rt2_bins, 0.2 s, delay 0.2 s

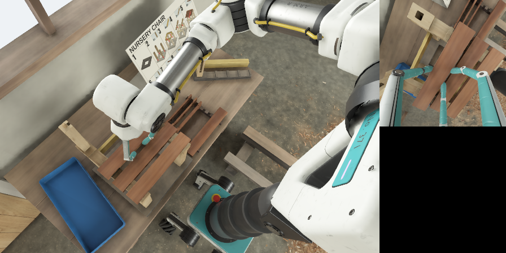R 420 71 224, 0 0 -100, -100 1 0, 48, tips 0 -36 200, 23 16 198, -23 16 198. Base. Camera 176 205 966, 18 -36 -92, -79 -60 8

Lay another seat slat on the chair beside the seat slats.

0 128 128 125 128 128 128 207 128 128 128 128 128 128 128 128 128 128 128 128
